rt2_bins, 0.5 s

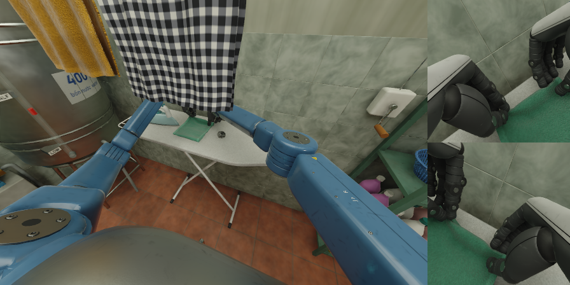R 927 382 906, 12 31 -94, 98 14 17, 19, tips 22 45 176, 30 84 178, 6 85 178, -18 86 173, -39 89 155. L 928 512 935, 20 -23 -95, -94 21 -25, 0, tips 20 -56 175, 30 -68 177, 6 -77 176, -18 -70 173, -39 -72 155. Camera 138 37 1460, 70 28 -66, 37 -93 0

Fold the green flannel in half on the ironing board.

0 125 128 127 128 128 128 252 128 134 128 128 120 127 128 122 128 128 122 128 128 121 128 128 128 128 128 128 128 255 128 128 128 128 128 128 128 128 128 128 128 128 128 128 128
